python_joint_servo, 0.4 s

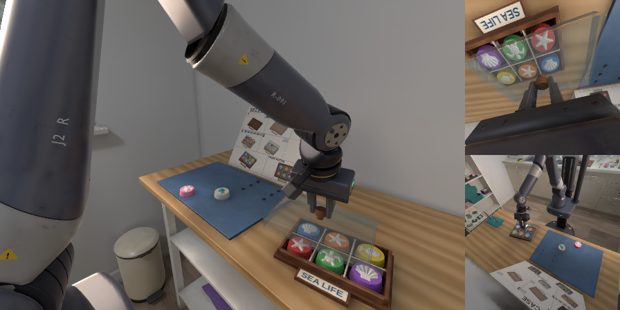R joints 14 31 91 16 39 -36, 559 -90 107, 36 8 -93, -19 98 1, 25. Torso joints 499. Base. Camera 142 -275 388, 61 72 -33, 75 -66 -3
arm.servo_j([0.253, 0.548, 1.592, 0.271, 0.674, -0.631])
arm.gripper.move(0.025)
torso.move(0.499)
base.move(0.000, 0.000, 0.000)

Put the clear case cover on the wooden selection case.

arm.servo_j([0.353, 0.584, 1.587, 0.325, 0.668, -0.780])
arm.gripper.move(0.000)
